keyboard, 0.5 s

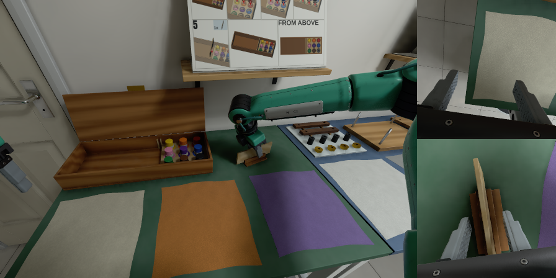R 179 414 496, 38 90 19, 43 0 -90, 44. L -425 283 217, 1 100 0, 99 -1 15, 76. Base. Head -12 36. Camera 462, 0 59 81, 100 0 0

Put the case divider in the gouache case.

R> x44
